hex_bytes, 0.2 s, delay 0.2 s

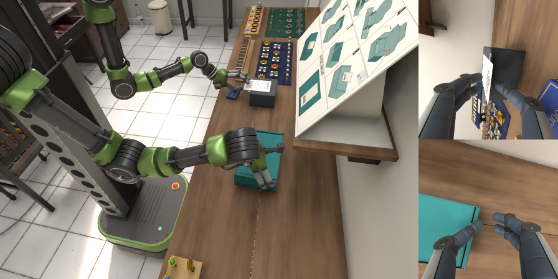R 116 668 404, 36 92 -14, 2 -16 -99, 17, tips 0 -18 145, 12 16 147, -12 16 146. L 100 703 926, 95 17 -26, -17 99 4, 22, tips 0 20 145, 12 -19 146, -12 -19 146. Base. Camera 1581, -7 76 65, 100 9 0

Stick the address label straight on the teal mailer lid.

800800800800800800DD2800800800800800800800800800800800800800800800E838007DE8008008227FF8008227FF800800800
